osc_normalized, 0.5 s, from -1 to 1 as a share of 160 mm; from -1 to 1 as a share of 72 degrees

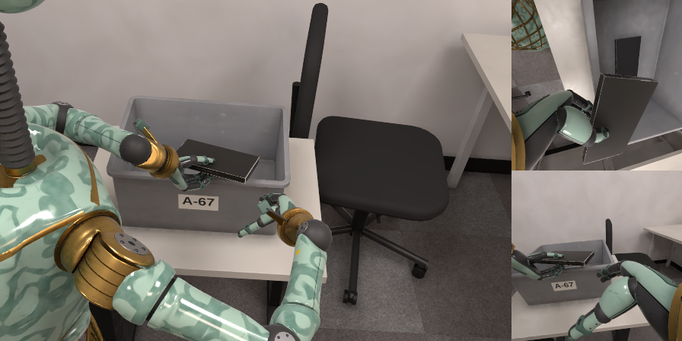R 409 -114 235, -28 69 -67, 94 35 -3, 81, tips 13 -10 103, 18 89 104, 4 89 106. L 445 58 222, 98 -13 -12, 13 9 99, 9, tips 12 -28 104, 17 -49 105, 4 -49 105. Camera -133 -598 991, 55 50 -66, 72 -69 7

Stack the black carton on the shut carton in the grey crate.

[-0.015, -0.218, 0.010, 0.000, 0.000, 0.000, -1.00, 0.000, 0.000, 0.000, 0.000, 0.000, 0.000, 0.000, 0.000, 0.000, 0.331, 0.479, 0.050, -0.121, 0.192, 0.162, 1.00, 0.000, 0.000, 0.000, 0.000, 0.000, 0.000, 0.000, 0.000, 0.000]
